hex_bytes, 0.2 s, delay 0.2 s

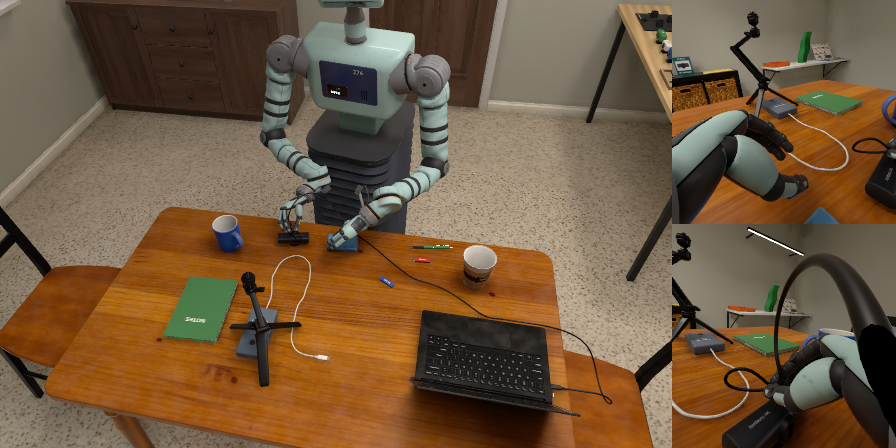R -183 1093 1114, -1 65 -76, -90 -34 -28, 2, tips 17 32 104, 17 45 105, 4 49 106. L -51 1069 1041, -68 72 16, 38 16 91, 29, tips 13 -18 104, 18 -59 105, 3 -60 105. Base. Camera 1151, -3 69 72, 100 4 0

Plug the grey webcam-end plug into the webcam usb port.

8007F280C800800800FFF8018277E67F87E77E87FE7F37F3800800800800800800A3D800800800800800800800800800800800800
